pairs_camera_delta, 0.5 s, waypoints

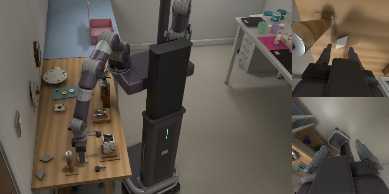R 239 -382 2111, -4 76 64, 97 18 -15, 94. L -325 298 1613, -4 76 65, -8 -65 75, 56. Base. Camera 1336, 5 -76 -64

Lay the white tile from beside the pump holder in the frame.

L: position x=-2 y=+23 z=+22 rotation rx=+0.1 ry=-0.4 rz=-0.3 | base forward=+0 left=+0 turn_left=+0.0
